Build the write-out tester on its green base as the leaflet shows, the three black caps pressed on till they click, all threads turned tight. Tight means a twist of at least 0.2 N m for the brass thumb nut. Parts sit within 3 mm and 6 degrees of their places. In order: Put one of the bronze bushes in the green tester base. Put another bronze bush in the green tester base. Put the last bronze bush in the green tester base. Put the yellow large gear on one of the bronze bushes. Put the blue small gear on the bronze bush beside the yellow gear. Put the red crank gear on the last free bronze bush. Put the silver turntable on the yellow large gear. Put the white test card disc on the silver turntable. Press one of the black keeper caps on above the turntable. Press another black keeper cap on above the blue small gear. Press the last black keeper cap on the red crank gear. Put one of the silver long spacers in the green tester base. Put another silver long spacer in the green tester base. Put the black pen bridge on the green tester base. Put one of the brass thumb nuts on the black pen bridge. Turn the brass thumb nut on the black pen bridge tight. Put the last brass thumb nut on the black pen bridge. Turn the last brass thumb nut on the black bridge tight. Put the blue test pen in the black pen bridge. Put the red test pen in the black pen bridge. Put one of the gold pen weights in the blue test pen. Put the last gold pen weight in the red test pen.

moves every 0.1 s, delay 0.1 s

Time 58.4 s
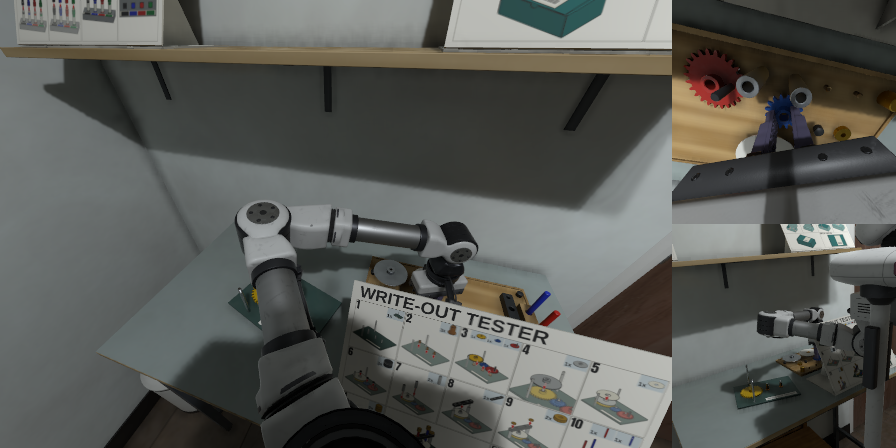C538 R559632335501600500401501487020e468564329

R459486514
R454491515
R452495515500501501500
R451497515
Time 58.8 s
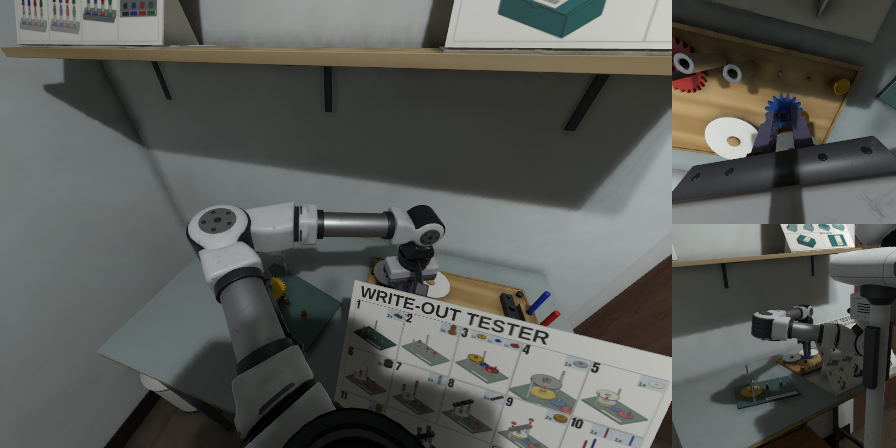C538 R540628341501600500401501487020e451562319

R451498512
R450498508500501500500
R450497504
R450497502
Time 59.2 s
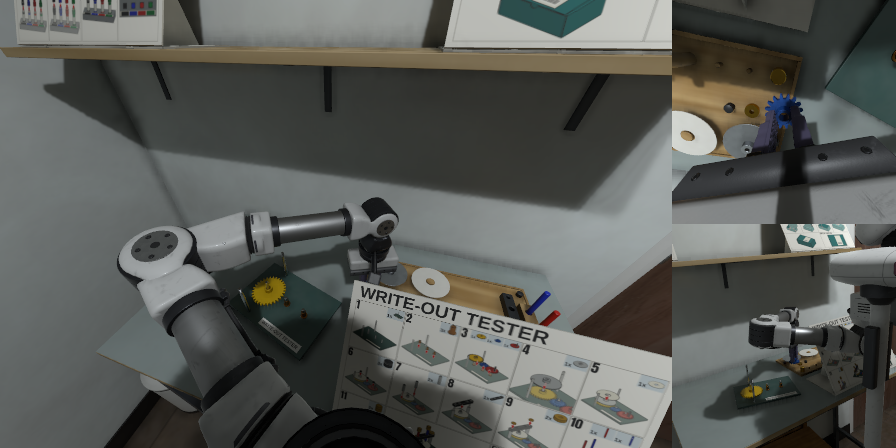C538 R518626345502600500401502489020e436563304

R450498500500501501500
R449498498
R449497496
R450497494500501500500
